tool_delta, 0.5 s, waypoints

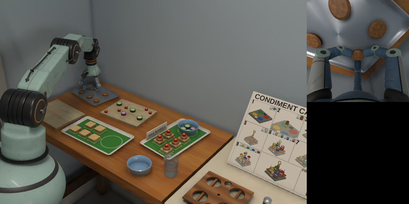R -312 857 1708, 0 100 0, -68 0 73, 28, tips 0 -22 132, 19 11 132, -18 10 132. Base. Camera 1663, 1 48 88, 100 -3 0

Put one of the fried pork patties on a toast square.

R508491469500500500484t500505498i494497497m506497497 B500500500
